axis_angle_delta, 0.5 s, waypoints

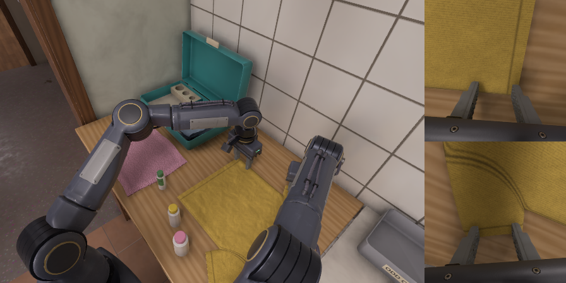R 690 -39 27, 16 9 -98, -49 87 0, 45. L 634 159 26, 8 0 -100, 0 100 0, 45. Base. Camera 182 -180 670, 47 53 -71, 77 -64 3

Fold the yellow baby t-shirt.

right position: 0.2 0.1 -1.0; rotation: -0.95 0.30 0.07 0.2
left position: 0.1 -0.1 -1.1; rotation: 0.21 0.98 -0.04 0.9
base: 0.0 0.0 0.0
